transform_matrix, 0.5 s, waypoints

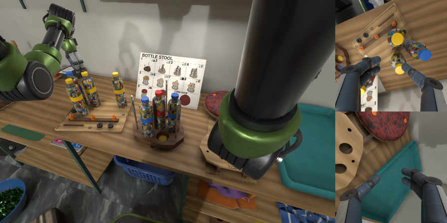R 530 -482 217, 52 -30 -80, 69 -40 60, 45, tips 0 -32 146, 12 30 147, -12 30 147. L 560 437 279, -1 -1 -100, 46 89 -1, 45, tips 0 32 145, 12 -31 147, -12 -31 146. Base. Camera -35 -180 604, 74 18 -64, 24 -97 0
right matrix: 0.496 0.692 0.524 0.530 0.868 -0.396 -0.299 -0.482 0.000 0.603 -0.798 0.217; gripper: 0.045; thumb: 0.000 -0.032 0.146; index: 0.012 0.030 0.147; middle: -0.012 0.030 0.147
left matrix: -0.888 0.460 -0.006 0.560 0.460 0.888 -0.011 0.437 0.001 -0.013 -1.000 0.279; gripper: 0.045; thumb: 0.000 0.032 0.145; index: 0.012 -0.031 0.147; middle: -0.012 -0.031 0.146
base: 0.000 0.000 0.000

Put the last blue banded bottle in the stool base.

right matrix: 0.497 0.693 0.523 0.530 0.868 -0.397 -0.299 -0.482 0.001 0.602 -0.798 0.217; gripper: 0.046; index: 0.012 0.031 0.147; middle: -0.012 0.031 0.147
left matrix: -0.947 0.320 0.000 0.588 0.320 0.947 -0.003 0.531 -0.001 -0.003 -1.000 0.263; gripper: 0.046; middle: -0.012 -0.030 0.146
